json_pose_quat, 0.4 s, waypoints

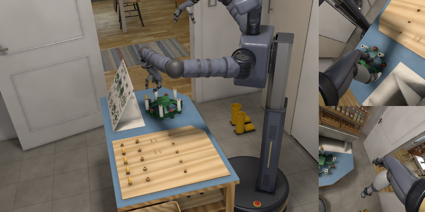R 481 -167 480, 0 0 -100, 100 0 0, 96, tips 15 -12 123, 21 106 124, 4 106 125, -13 107 122, -28 104 102. L 578 211 201, 38 12 -92, 87 27 40, 28, tips 15 -25 125, 24 -69 126, 6 -68 125, -10 -40 66, -21 -39 59. Base. Camera -154 1746 1161, 35 -77 -54, -93 -36 -8
{"right": {"position": [0.481, -0.167, 0.480], "rotation": [0.001, -0.707, -0.707, 0.000], "gripper": 0.096, "thumb": [0.015, -0.012, 0.123], "index": [0.021, 0.106, 0.124], "middle": [0.004, 0.106, 0.125], "ring": [-0.013, 0.107, 0.122], "little": [-0.028, 0.104, 0.102]}, "left": {"position": [0.578, 0.211, 0.201], "rotation": [0.122, 0.581, 0.788, 0.165], "gripper": 0.028, "thumb": [0.015, -0.025, 0.125], "index": [0.024, -0.069, 0.126], "middle": [0.006, -0.068, 0.125], "ring": [-0.010, -0.040, 0.066], "little": [-0.021, -0.039, 0.059]}, "base": [0.000, 0.000, 0.000]}

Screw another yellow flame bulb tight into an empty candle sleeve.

{"right": {"position": [0.481, -0.167, 0.481], "rotation": [0.000, -0.707, -0.707, 0.000]}, "left": {"position": [0.525, 0.275, 0.213], "rotation": [0.062, 0.363, 0.916, 0.157], "thumb": [0.016, -0.024, 0.125], "ring": [-0.010, -0.041, 0.065], "little": [-0.021, -0.039, 0.060]}}
